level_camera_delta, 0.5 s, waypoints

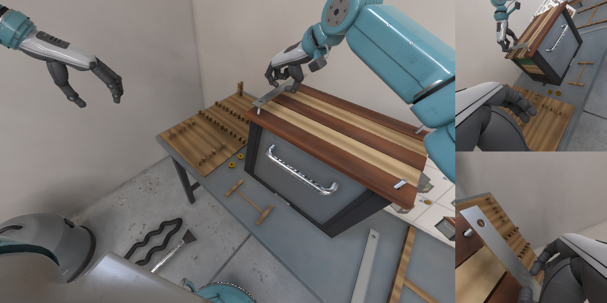R 161 254 469, 16 98 15, -71 1 70, 11, tips 18 29 107, 18 64 108, 6 45 63. L -307 219 358, 0 100 0, -94 0 -34, 60, tips 15 -10 124, 24 -84 125, 7 -84 125. Base. Head 20 49. Camera 559, 0 75 66, 100 0 0

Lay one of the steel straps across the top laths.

R500512500501501498489t500510495i501490495m500500500 L499499500500500500501t500501500i500500500m500500500 B500500500 E495501
